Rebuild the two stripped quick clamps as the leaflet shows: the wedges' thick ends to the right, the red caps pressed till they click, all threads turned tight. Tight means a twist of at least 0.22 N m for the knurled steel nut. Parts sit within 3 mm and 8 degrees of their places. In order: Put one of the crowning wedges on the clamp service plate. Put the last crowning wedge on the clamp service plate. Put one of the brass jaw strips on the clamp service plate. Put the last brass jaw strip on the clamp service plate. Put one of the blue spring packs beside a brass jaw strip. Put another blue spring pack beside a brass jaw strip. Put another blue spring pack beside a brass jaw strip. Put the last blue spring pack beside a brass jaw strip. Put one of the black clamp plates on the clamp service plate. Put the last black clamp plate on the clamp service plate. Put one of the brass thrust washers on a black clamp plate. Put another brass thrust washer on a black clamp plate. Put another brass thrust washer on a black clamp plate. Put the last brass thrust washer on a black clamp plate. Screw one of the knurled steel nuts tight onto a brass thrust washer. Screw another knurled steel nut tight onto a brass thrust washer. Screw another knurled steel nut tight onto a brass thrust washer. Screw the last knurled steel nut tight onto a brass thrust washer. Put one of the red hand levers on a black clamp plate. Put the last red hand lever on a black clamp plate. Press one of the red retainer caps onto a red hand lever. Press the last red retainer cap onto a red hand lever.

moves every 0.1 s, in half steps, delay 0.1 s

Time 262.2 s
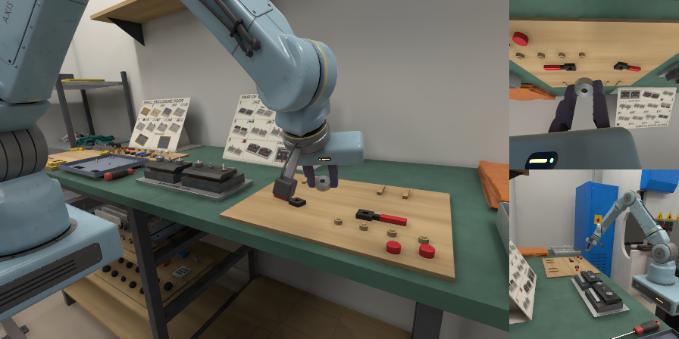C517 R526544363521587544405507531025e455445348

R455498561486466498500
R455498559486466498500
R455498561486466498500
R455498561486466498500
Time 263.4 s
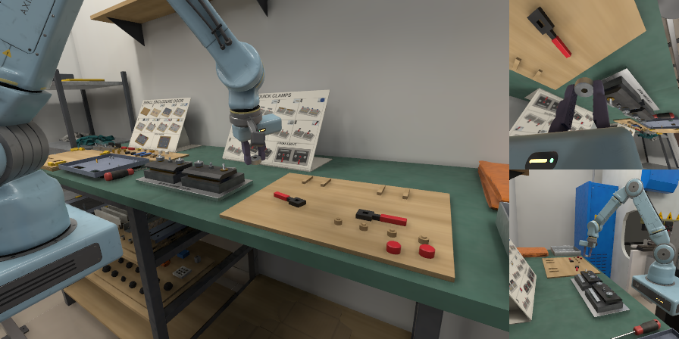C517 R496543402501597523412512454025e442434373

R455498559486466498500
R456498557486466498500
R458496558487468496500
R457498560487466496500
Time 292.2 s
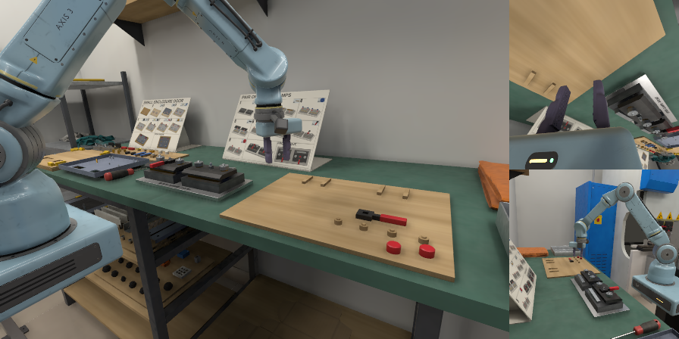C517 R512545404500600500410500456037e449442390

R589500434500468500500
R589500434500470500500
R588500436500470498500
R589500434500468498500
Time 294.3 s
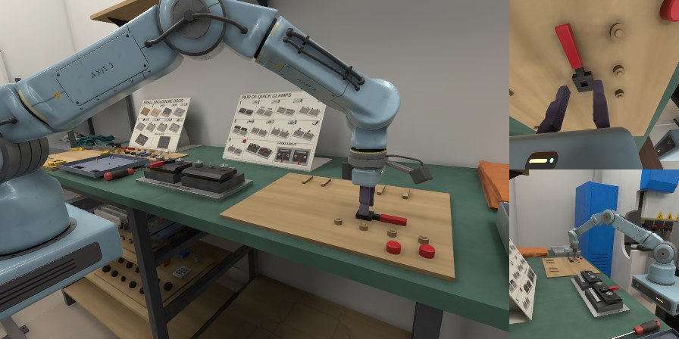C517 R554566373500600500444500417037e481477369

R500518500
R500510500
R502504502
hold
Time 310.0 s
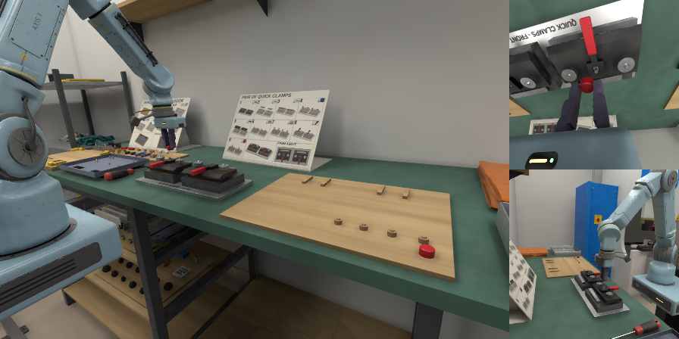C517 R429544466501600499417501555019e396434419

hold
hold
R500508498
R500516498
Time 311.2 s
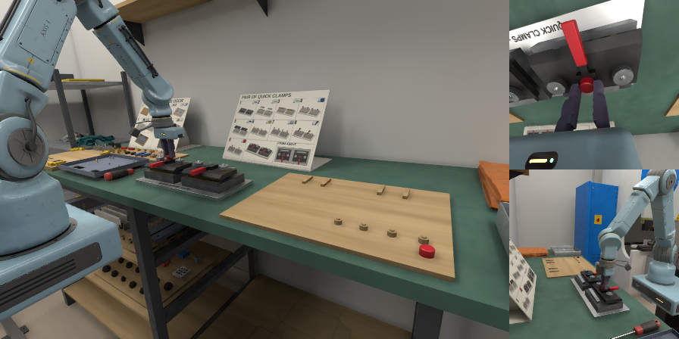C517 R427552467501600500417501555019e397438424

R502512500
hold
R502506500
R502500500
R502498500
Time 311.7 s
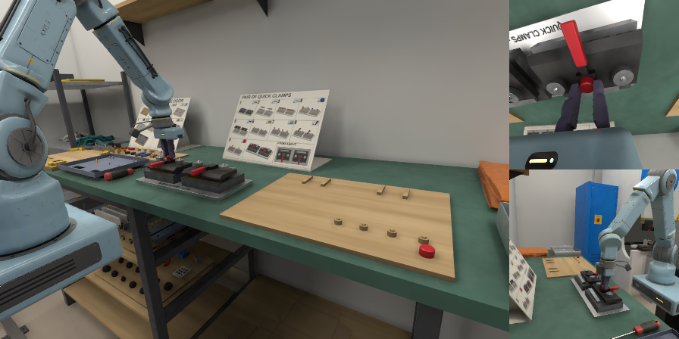C517 R427552467501600500417501555019e397438424

R502496500
hold
hold
R500500500
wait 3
R500500500500500500510
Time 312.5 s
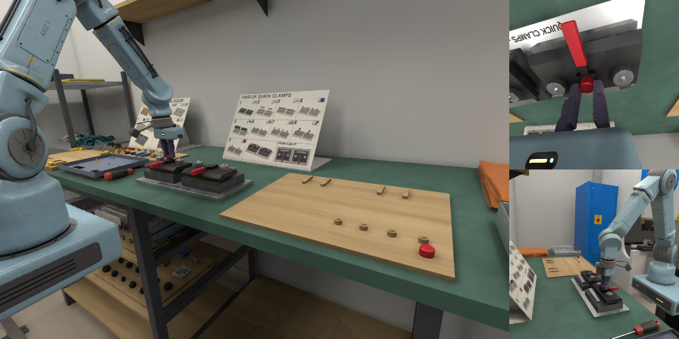C517 R427552467501600500417501555019e397438424

hold
hold
hold
hold
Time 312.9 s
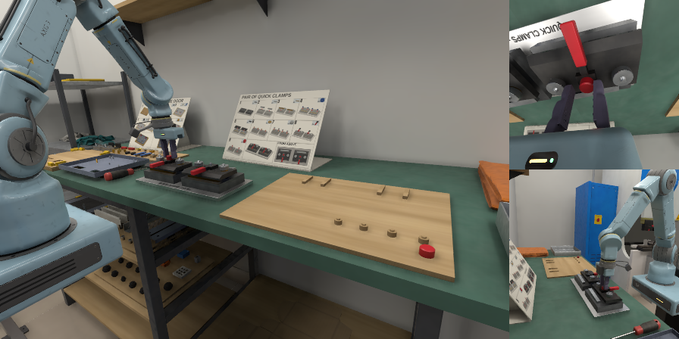C517 R427552467501600500417501555029e397438424

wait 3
R502482498500500502500
R507466495
R531464473
R555478451
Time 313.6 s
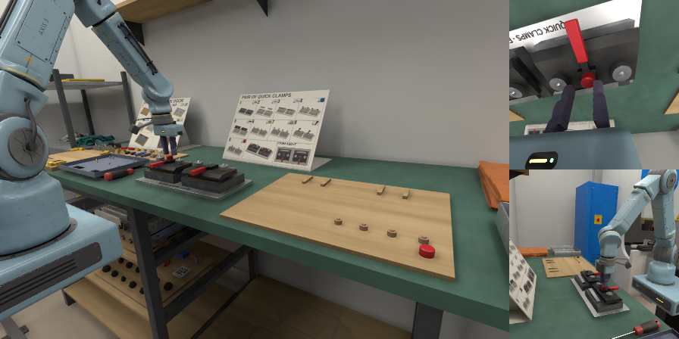C517 R428548467501600500417501555029e397436422

R574488434
R582496427
R582500425
R584500425
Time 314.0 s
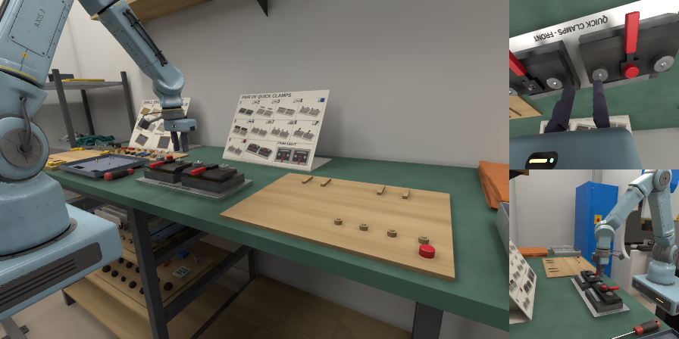C517 R442545454500600500417500555029e405433414

R584500425
R584500427
R584500425
R582500425
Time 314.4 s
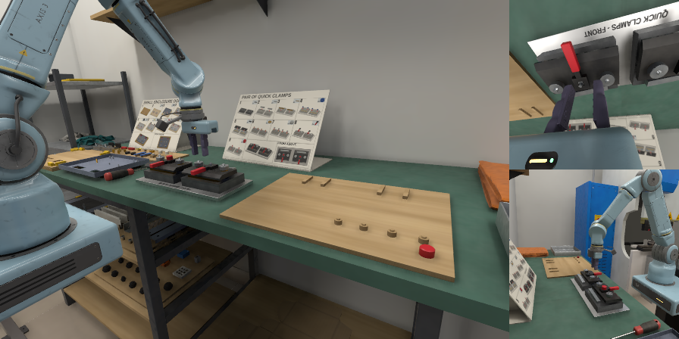C517 R460545438500600500417500555029e415432408

R582500427
R584500425500500498500
R584500427e546512482
R582500425
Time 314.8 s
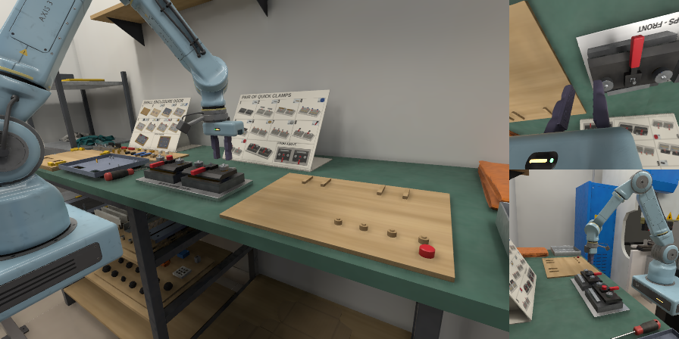C517 R478545421500600500417500555029e427433402

R584500425
R584500425
R582500427
R582500425
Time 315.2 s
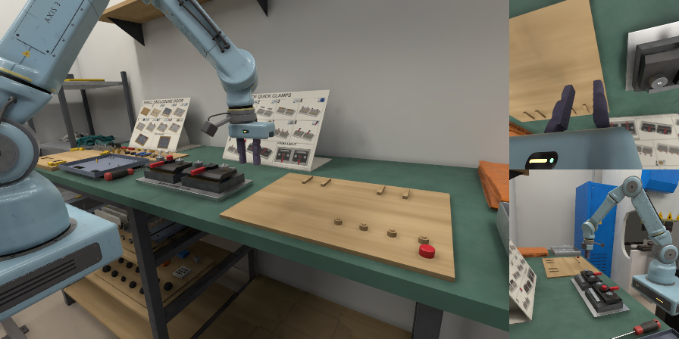C517 R496545405500600500417500555029e438437397

R584500425
R582500427
R582500427498498500500
R584500425
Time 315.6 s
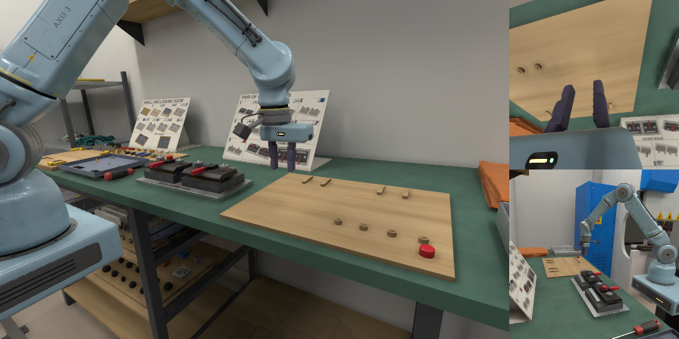C517 R514545389500600500417500555029e450443390

R584500425
R582500427
R582498425
R582500427
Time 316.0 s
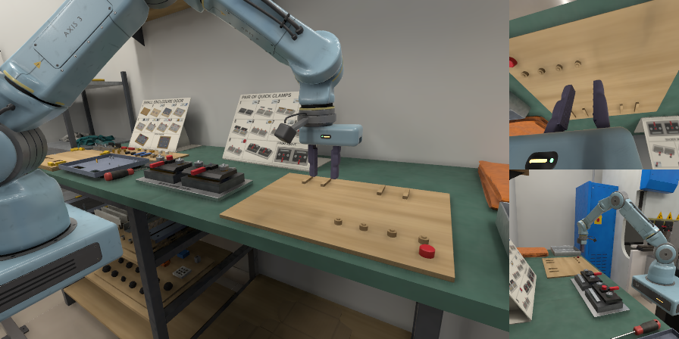C517 R532545373500600500416500555029e463452382

R582500427e556564459
R581502429e556574457
R577510432
R570516437
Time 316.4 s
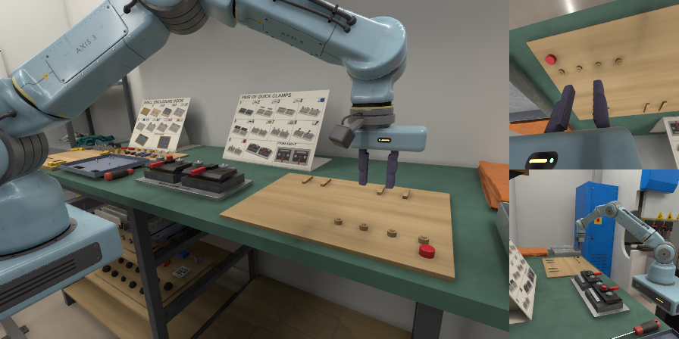C517 R550545357500600500416500555029e475466372

R555538453
R538568466
R521576481
R509560493
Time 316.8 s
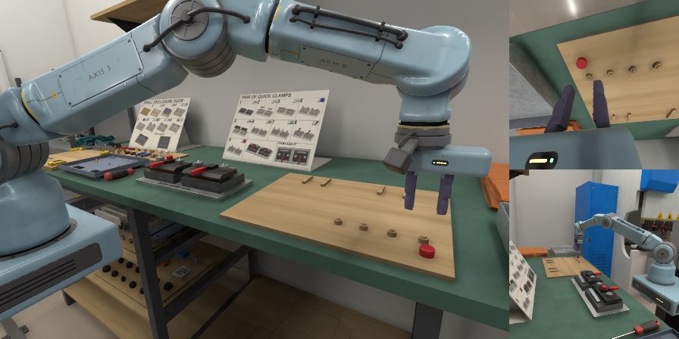C517 R562554345500600500416500555029e485484363

R502534500
hold
hold
hold
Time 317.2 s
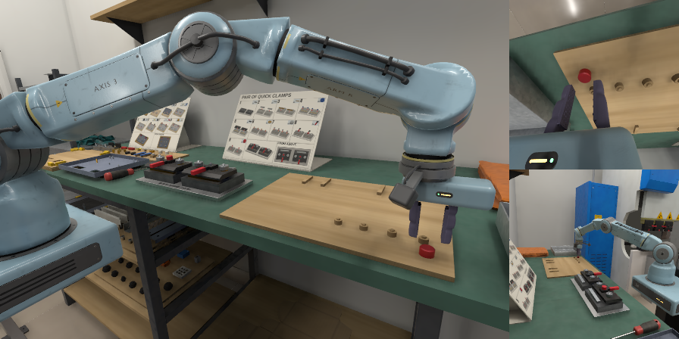C517 R563562345500600500416500555029e486490362

R500502500
R502508498
R503514496
R501520496502500500500
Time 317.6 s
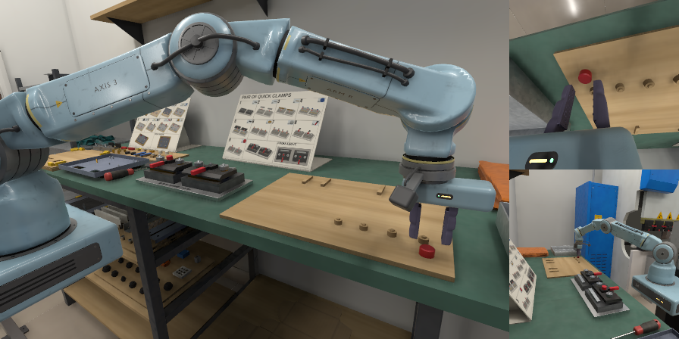C517 R564563344500600500416500555029e486490362

R500522498
R500520498
R500516500
R500510498
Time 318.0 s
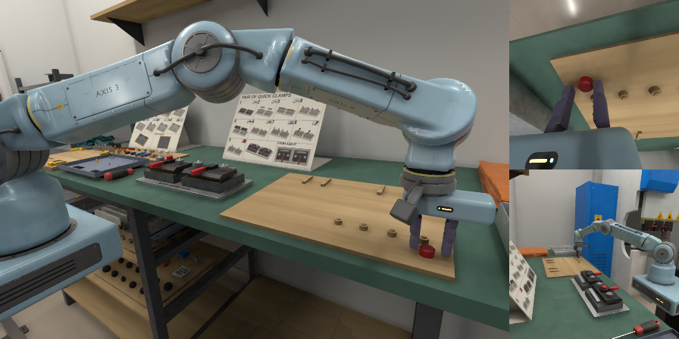C517 R564568344500600501416500555029e487493361

R502504498
hold
hold
R500500500500500500483
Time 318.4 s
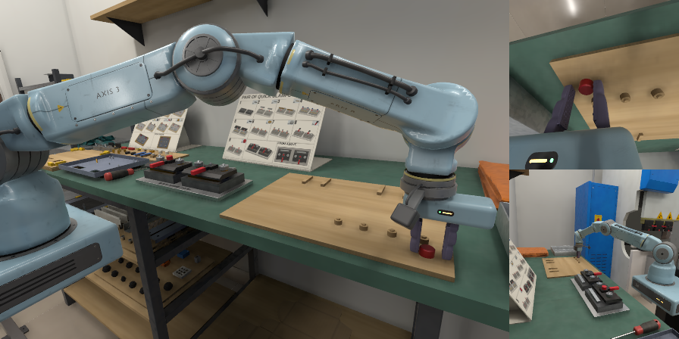C517 R564569344500600501416500555029e488494361

hold
hold
hold
hold
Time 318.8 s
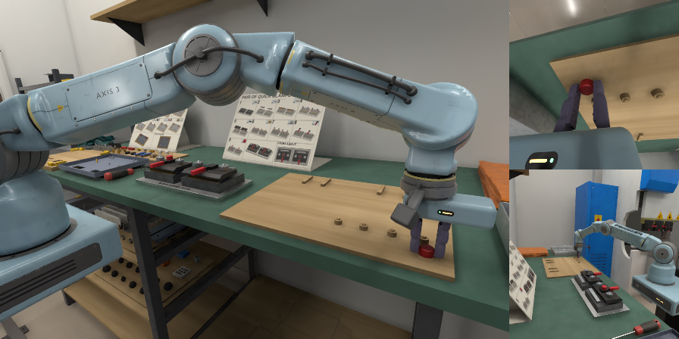C517 R564569344500600501416500555020e488494361

hold
R500500500500500500490
hold
hold
hold
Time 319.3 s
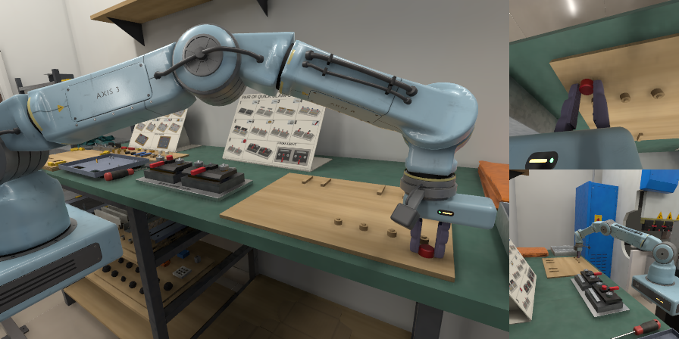C517 R564569344500600501416500555020e488494361

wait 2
R500482500
R500460500
R497434504
R492418509
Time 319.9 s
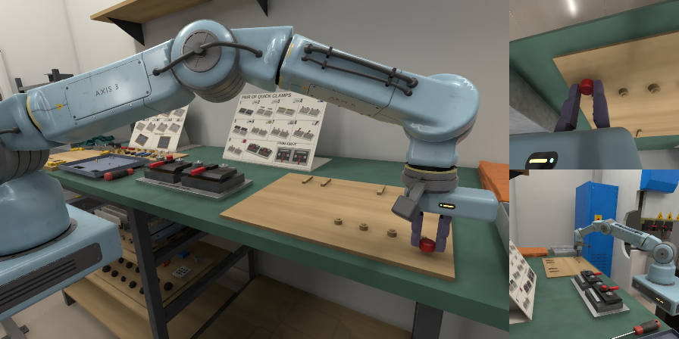C517 R564565344500600501416500555019e487492361

R473414526
R454428543
R438452562
R429478571e447412562
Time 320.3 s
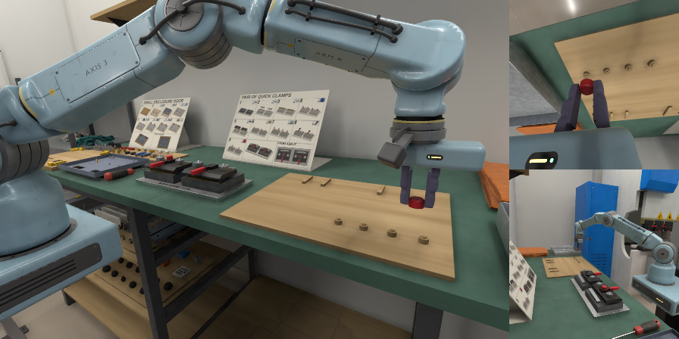C517 R559548349500600501416500555019e481476365

R424494574
R424498576
R425498572
R424498574
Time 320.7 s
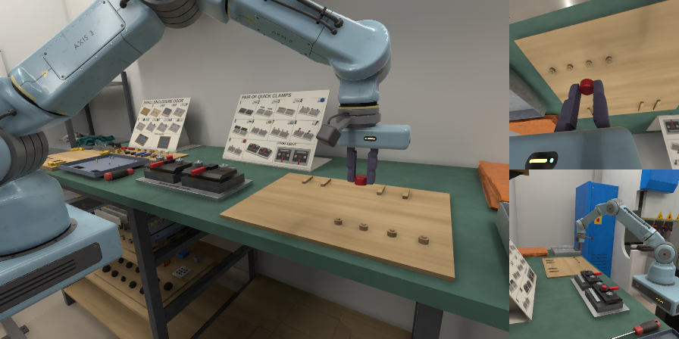C517 R543545365500600500416500555019e469459377

R424498576
R426498576
R424500576
R424498574
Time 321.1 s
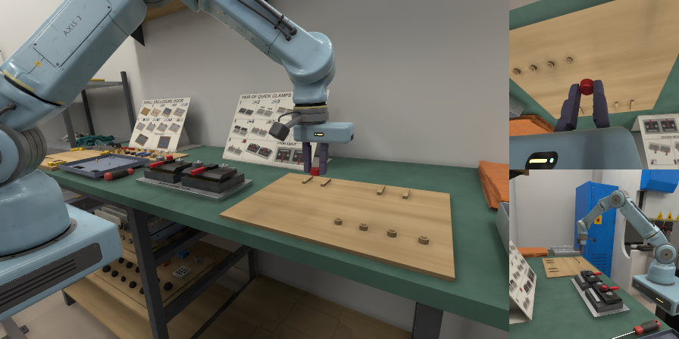C517 R526544381500600500416500555019e458448386

R424498574
R424498578
R426498575
R424498574
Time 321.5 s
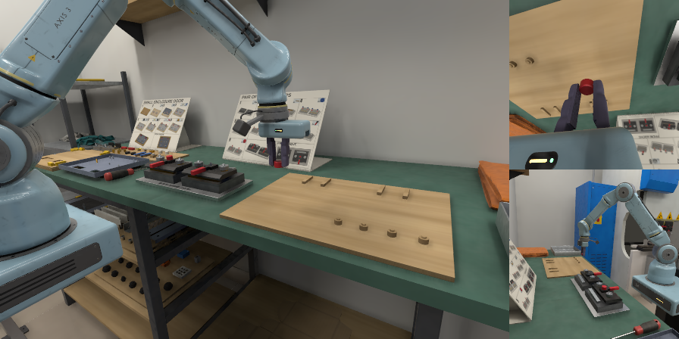C517 R510544398500600500416500555019e446441394

R424500574498502500500e447482537
R422500576e446484539
R424498576e448486532
R424498574e450488528
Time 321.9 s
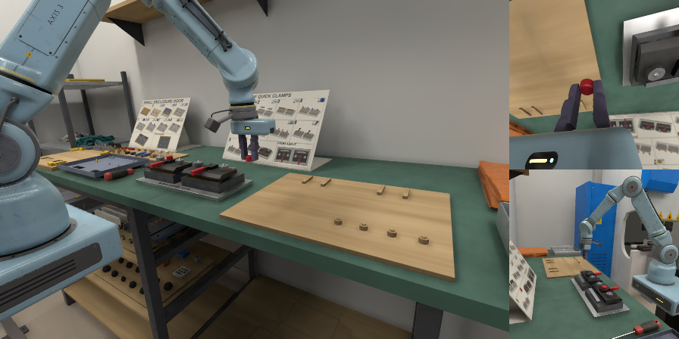C517 R493544414501600499417501555019e434437401

R424498576e451490526
R424498574e455492527
R427500573502500502500e457496525
R434502566
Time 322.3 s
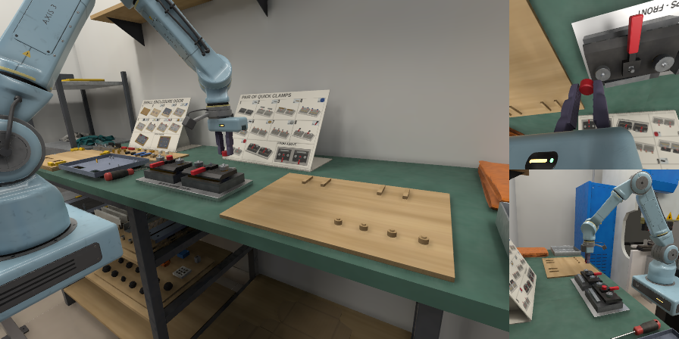C517 R477543430501600499417501555019e423434407

R453508547
R473510528
R487508514
R495504505
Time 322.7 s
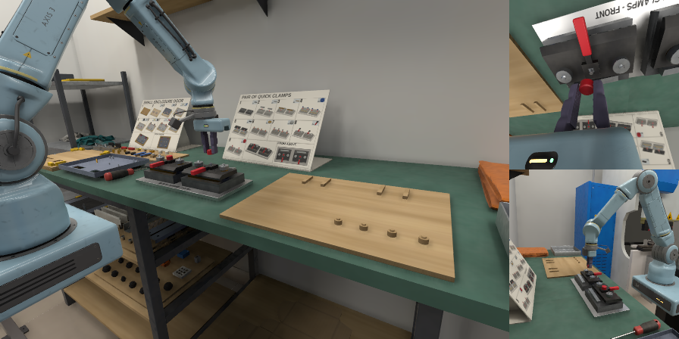C517 R466545441500600500417500555019e418434411

hold
hold
R500510498
R503520496498500500500
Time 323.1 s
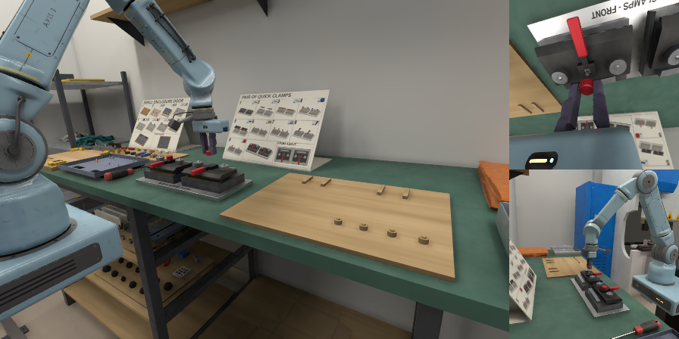C517 R465545442500600500417500555019e418435412

R502524498
R500522498
R500518498
R500516500
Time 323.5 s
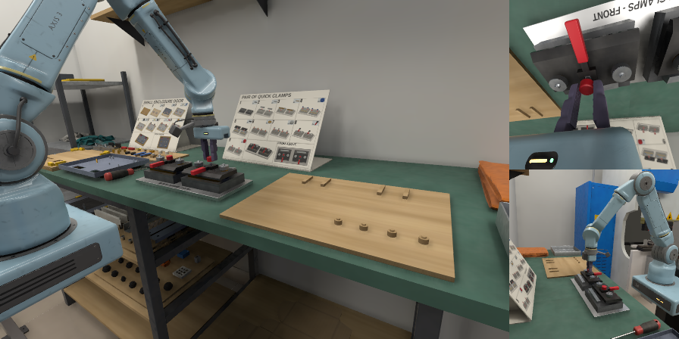C517 R466550441500600499417501555019e420437414

R500514500
R500514498
R502514500
R502514500
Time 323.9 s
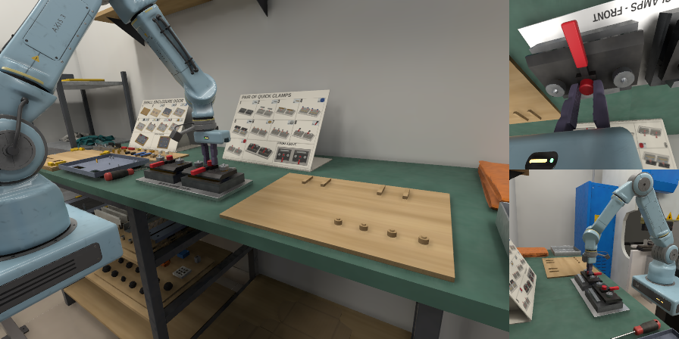C517 R465553441500600499417501555019e421438415

R502514498
hold
R502508498
R502502498
R502498498
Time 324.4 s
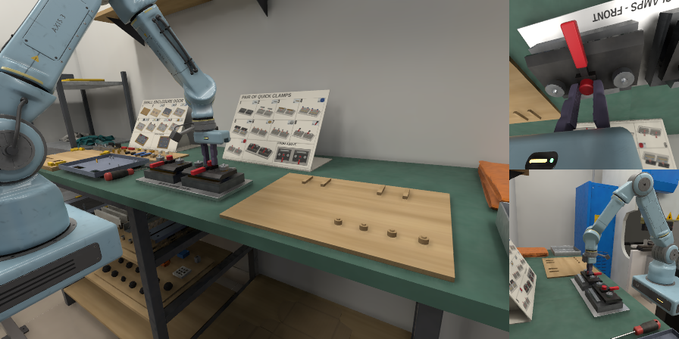C517 R465553441500600499417501555019e421438415

R502496498
hold
hold
R500500500500500500500
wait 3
R500500500500500500510
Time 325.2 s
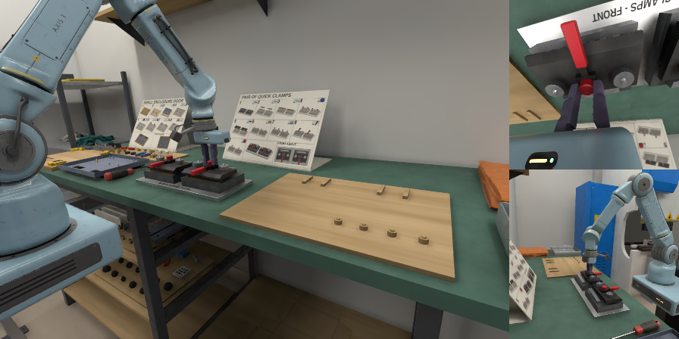C517 R465553441500600499417500555019e421438415

R500500500500500500509
hold
hold
hold
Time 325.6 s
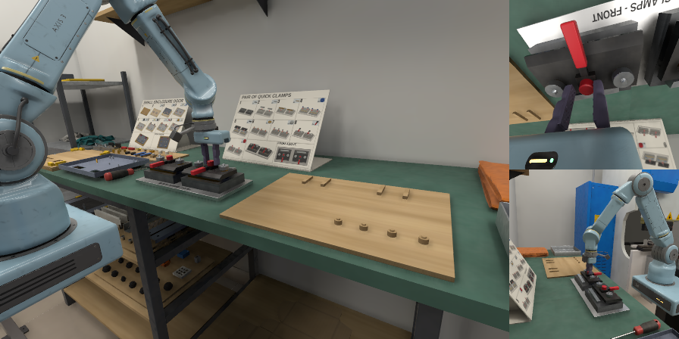C517 R465553441500600499417500555029e421438415

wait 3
R500484500
R502464498
R507442493
R517430487500502500540
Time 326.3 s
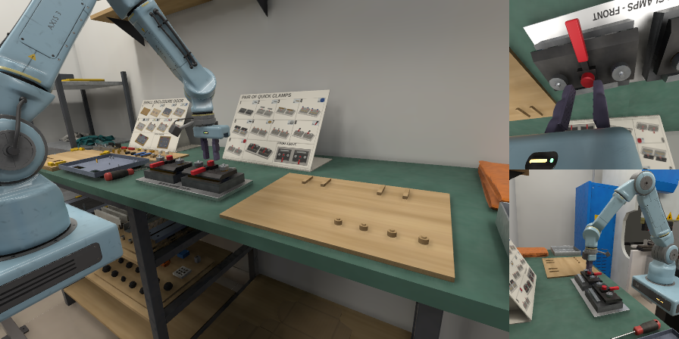C517 R466548441500600499417501555029e420436413

R538436470500500500540
R559450451500500500540
R575464440498500500533
R578470436
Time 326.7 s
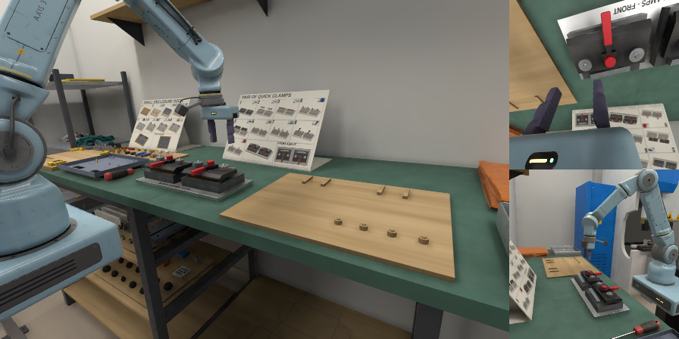C517 R475535433500600499417501556058e418432405

R576472438
R576472438
R573474442
R568476445
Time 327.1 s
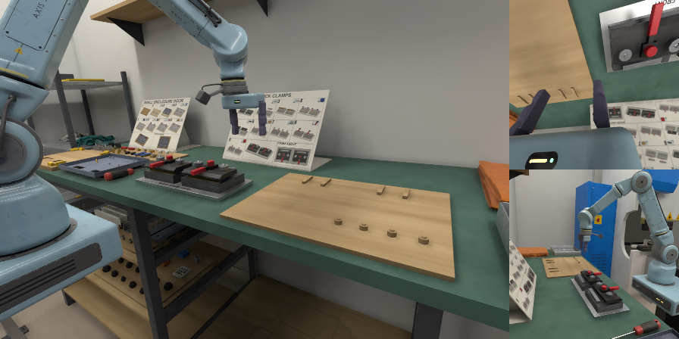C517 R492529419500600499417501555071e426432400

R554480457
R538486470
R519494485
R505498495
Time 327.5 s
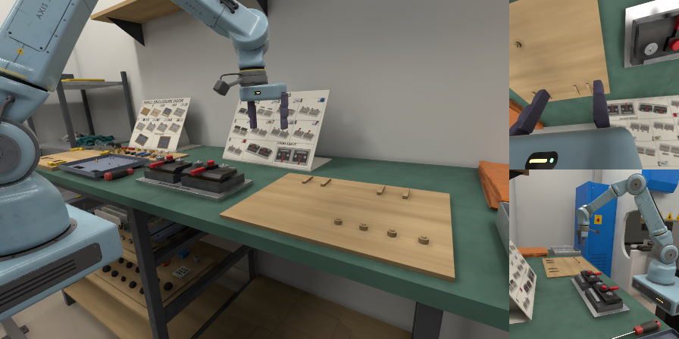C517 R502525411500600499417501555071e432434396

hold
hold
hold
hold
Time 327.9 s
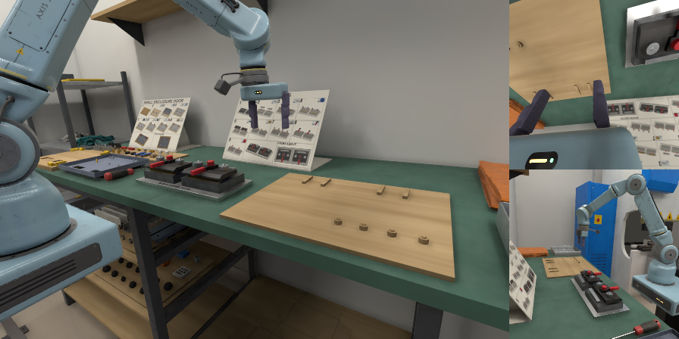C517 R503525411500600499417501555071e432434396

hold
hold
hold
hold
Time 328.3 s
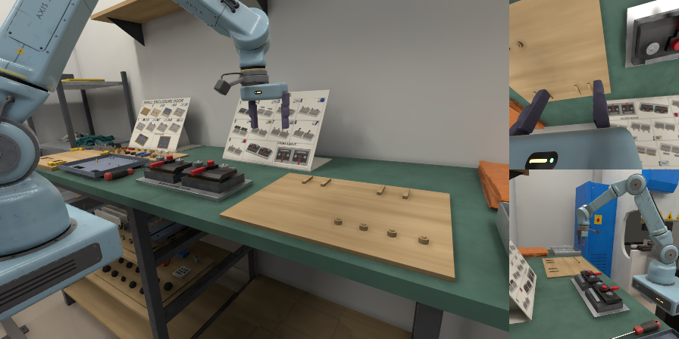C517 R503525411500600499417501556071e432434396

hold
hold
hold
hold
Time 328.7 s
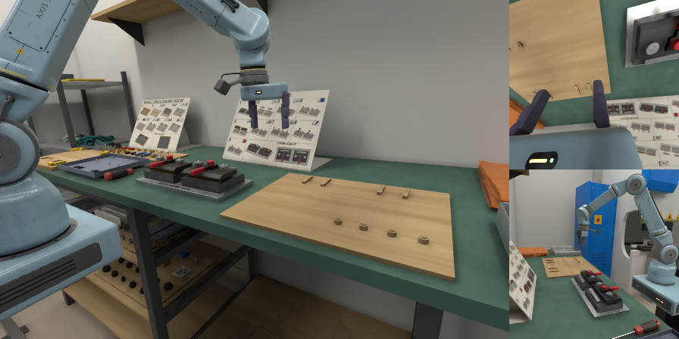C517 R503525411500600499417501556071e432434396

done
